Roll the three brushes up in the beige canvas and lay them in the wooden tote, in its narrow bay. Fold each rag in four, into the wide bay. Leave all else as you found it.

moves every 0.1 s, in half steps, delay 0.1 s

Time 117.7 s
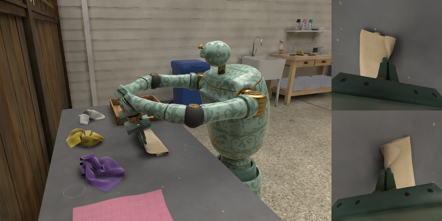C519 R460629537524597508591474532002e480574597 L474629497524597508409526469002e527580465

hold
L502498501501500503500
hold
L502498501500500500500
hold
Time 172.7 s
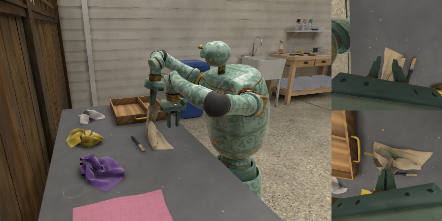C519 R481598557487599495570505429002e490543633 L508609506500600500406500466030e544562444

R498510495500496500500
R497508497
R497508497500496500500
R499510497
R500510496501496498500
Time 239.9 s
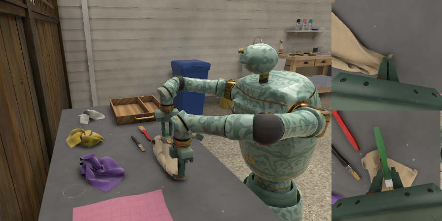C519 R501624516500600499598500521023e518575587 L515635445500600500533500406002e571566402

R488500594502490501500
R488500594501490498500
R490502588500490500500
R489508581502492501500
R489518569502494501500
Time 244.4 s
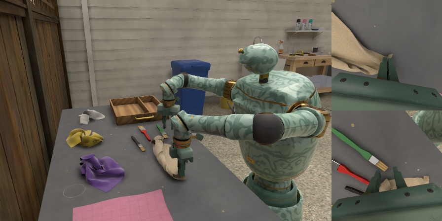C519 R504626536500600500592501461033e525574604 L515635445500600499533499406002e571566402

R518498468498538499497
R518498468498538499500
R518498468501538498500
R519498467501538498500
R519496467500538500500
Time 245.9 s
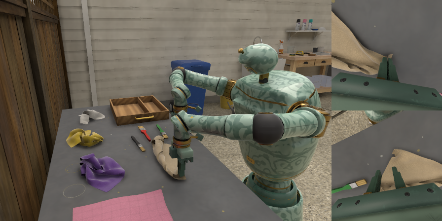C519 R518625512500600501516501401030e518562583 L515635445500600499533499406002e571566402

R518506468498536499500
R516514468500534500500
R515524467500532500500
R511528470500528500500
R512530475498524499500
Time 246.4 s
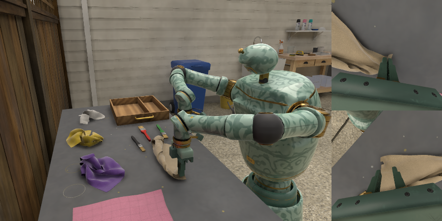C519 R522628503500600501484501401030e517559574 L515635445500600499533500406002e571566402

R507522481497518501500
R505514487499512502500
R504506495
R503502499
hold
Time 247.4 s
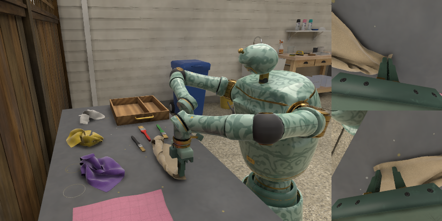C519 R524634499500600500470500405030e516561568 L515635445500600499533500406002e571566402

R500510500
R500508500
hold
hold
hold
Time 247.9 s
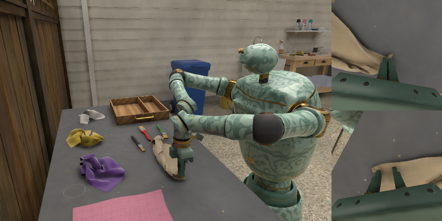C519 R524637498500600500470500405030e515563568 L515635445500600499533500406002e571566402

R502500501
R502502501
R500504500
R500506500
R502506501
R502504501
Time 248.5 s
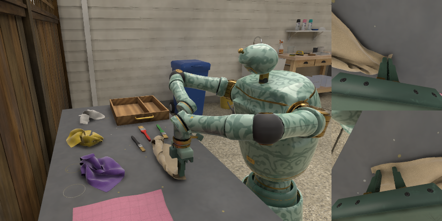C519 R523638498500600500470500405030e515564568 L515635445500600499533500406002e571566402

R502504501
R500504500
R502498501
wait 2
R500500500
hold
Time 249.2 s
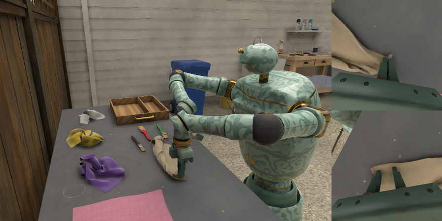C519 R524639499500600500470500405030e515564568 L515635445500600499533500406002e571566402

hold
hold
hold
R502502501
R502504501
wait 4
R500504500500500500496
hold
R501504498500500500493
R501504496500500500494
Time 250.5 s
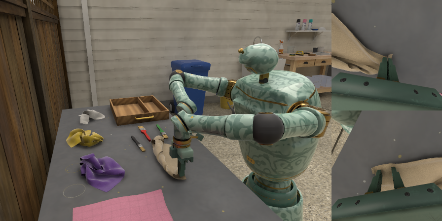C519 R524639498501600500470500405023e515564568 L515635445500600499533500406002e571566402

R500504496500500500493
hold
R499504497500500500497
hold
R500504496499500502494
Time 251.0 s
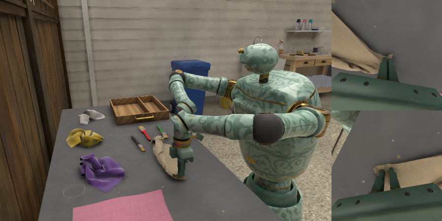C519 R523639498501600500470500405014e515564567 L515635445500600499533500406002e571566402

R500504496
R500504496500500500497
R500504496
R498504493
hold
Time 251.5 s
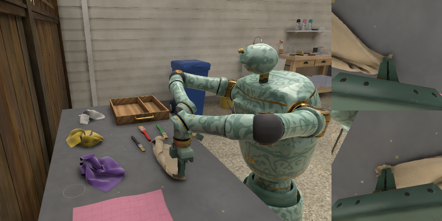C519 R523639497501600500470500405002e515564566 L515635445500600499533500406002e571566402

R501504498498500499497
hold
hold
R500504500499500502504
R498498499501498503500 L502492501499500502500
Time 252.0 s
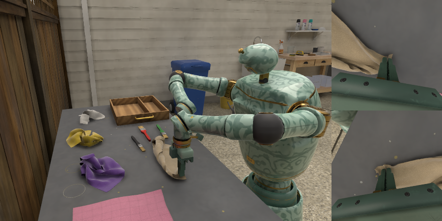C519 R523639496501600499470500405002e515565566 L515635445500600499533500406002e571566402

R496488500500496504500 L502484501
R493470502500492506500 L502470501498500506500
R490452503499486508500 L502458501497500507500
R486440503498482510500 L504448501496500509500
R482434502498480512500 L504442500498500510500
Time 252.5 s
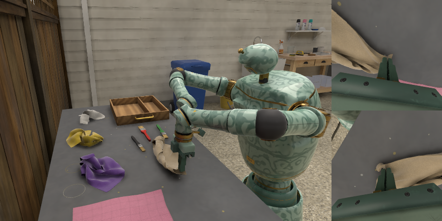C519 R521632496496600499477498403002e516561567 L515628445495600498533499406002e572562401

R482428502498480512500 L504438500498500512500
R482428502499480513500 L504438500496500511500
R480430501499480515500 L504438501496500511500
R477432500499480515500 L502438501496500511500
R473432498500480517500 L500438500495500513500
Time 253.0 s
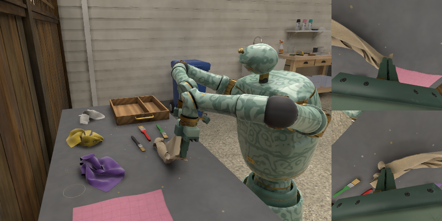C519 R515612497484598495498494400002e520550571 L515611445484599494533500406002e578551400

R469434497502480518500 L498438499494500515500
R466436494501480520500 L499436497494500517500
R462436492500480522500 L497436497495500519500
R462436492500480522500 L496436499495500519500
R462434494500480522500 L496436499494500517500
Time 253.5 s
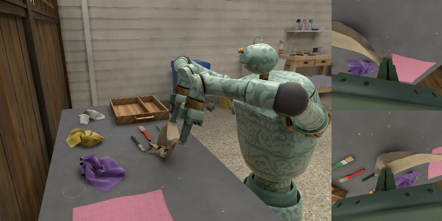C519 R507597495470595491515496401002e522545572 L515596445470595490533500406002e582544400

R462436494500480522500 L496436499494500517500
R462434492499482521500e501498503 L494436498493500519500
R465436491499486519500e501498498 L489434496493500519500
R467436492497490518500e505490498 L485434494494500517500
R467432492497494520500 L479432494496500518500
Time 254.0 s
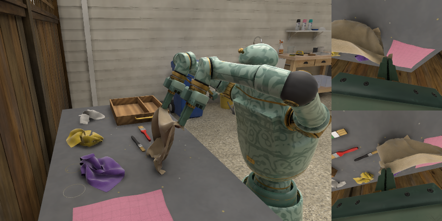C519 R497580493455588485531499405002e523543573 L513579444456588484533500406002e587537401

R469430491495498519500 L473430492495500519500
R471430491495500519500 L471432491493500519500
R471432491494500517500 L471432491494500517500
R469430491494500517500 L472430489494500517500
R471432491496500518500 L472430489495500519500
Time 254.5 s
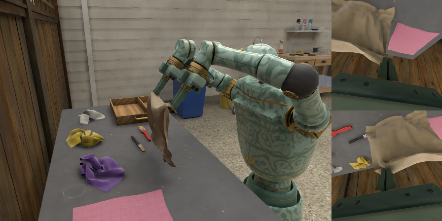C519 R488562490443579480532500405002e526538571 L505561441443580480533500406002e589532404

R475438493496500518500 L476438491496500518500
R479446494494500515500 L479448492495500513500
R484460496496500511500 L484460496496500511500
R491474496497500507500 L490474498497500507500
L496486499
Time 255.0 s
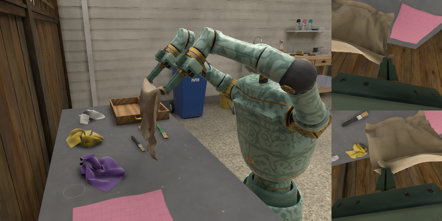C519 R483549488433571477532500405002e527535568 L500548439434571477533500406002e588530407

hold
hold
L502500501
R502498501
hold
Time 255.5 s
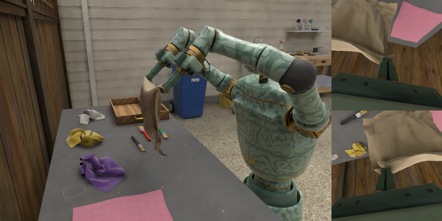C519 R482548488433570477532500405002e527535568 L499547439433571477533500406002e588530407

hold
hold
hold
hold
hold
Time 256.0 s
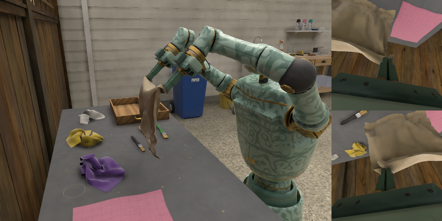C519 R482548488433570477532500405002e527535568 L499547439433571477533500406002e588530407

hold
hold
hold
hold
hold
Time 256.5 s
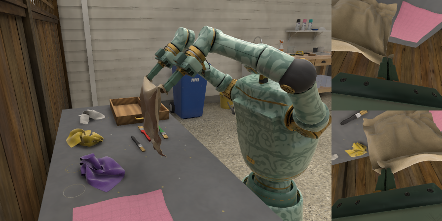C519 R482548488433570477532500405002e527535568 L499547439433571477533500406002e588530407

hold
hold
hold
hold
hold
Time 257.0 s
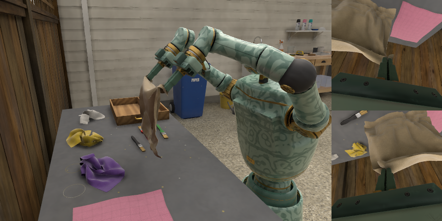C519 R482548488433570477532500405002e527535568 L499547439433571477533500406002e588530407

hold
hold
hold
hold
hold
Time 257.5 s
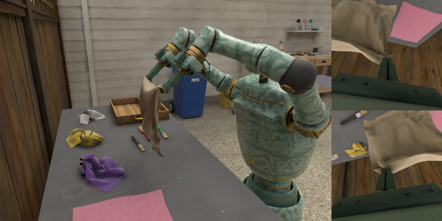C519 R482548488433570477532500405002e527535568 L499547439433571477533500406002e588530407

hold
hold
hold
hold
hold
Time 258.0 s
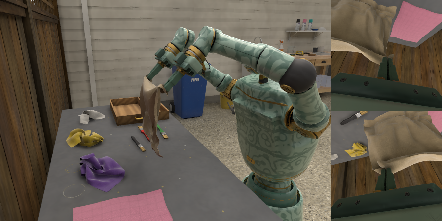C519 R482548488433570477532500405002e527535568 L499547439433571477533500406002e588530407

hold
hold
hold
hold
R496500499 L498500499
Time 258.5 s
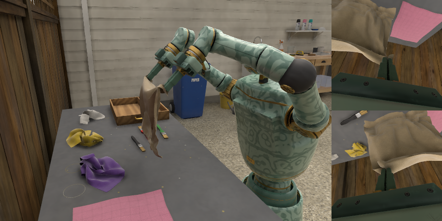C519 R482548488433570477532500405002e527535568 L499547439433571477533500406002e588530407

R493500497499498502500 L493500497499500502500
R483502494 L483502494
R476504491499500504500 L474504490499500504500
R468506488500500504500 L469506486
R464506487500500504500 L466506483498500506500
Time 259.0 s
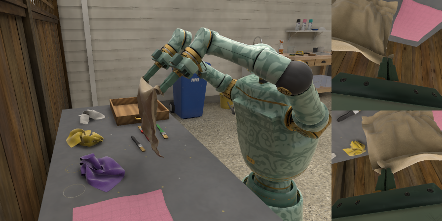C519 R478549486432569476533500406002e526537566 L495548437432570476533500406002e586531408

R463504486499500504500 L463508484
R463506486498500506500 L463506486500500506500
R463506486 L463506486500500506500
R463506484498498506500 L463506484498500506500
R465504485 L465508485
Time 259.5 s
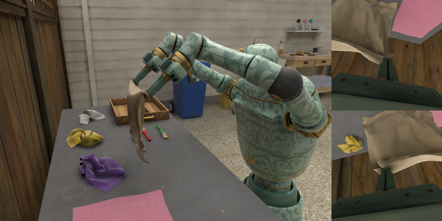C519 R467551482430567475533500406002e523542560 L484550432430567475533500406002e580536409

R466506487499500504500 L466508487499500504500
R472510489 L472512489
R481516493 L482516491
R493524497500500500500 L493522495501500498500
R502528501501500496500 L501528498501500496500
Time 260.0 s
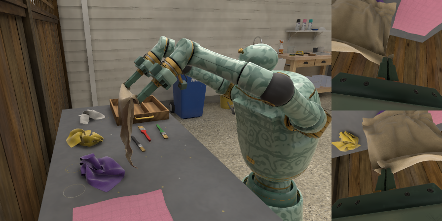C519 R460554479429566475533500406002e522544556 L478554429429566475533500406002e577540410

R509532504502500494500 L508532501502500494500
R514534503503500493500 L516536504503500493500
R522538508504500491500 L524538509504500491500
R532540512504500489500 L532540512504500491500
R540542513504498489500 L540542513504500489500
